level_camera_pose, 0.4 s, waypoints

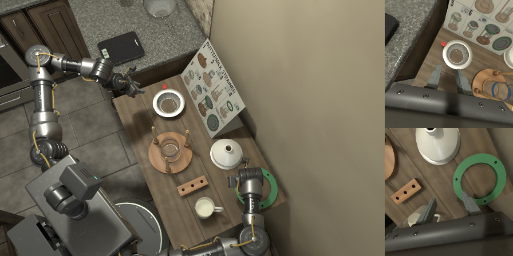R 242 1437 336, -3 99 16, 100 2 7, 60. L -213 1356 771, 43 84 32, 59 0 -80, 34. Base. Camera 1592, 3 92 39, 100 -3 0
R560859334497599516600502507060 L447839443543584532559500420034 B500500500

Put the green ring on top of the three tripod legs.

R567885335500600500600500508060 L447839443543585532559500419034
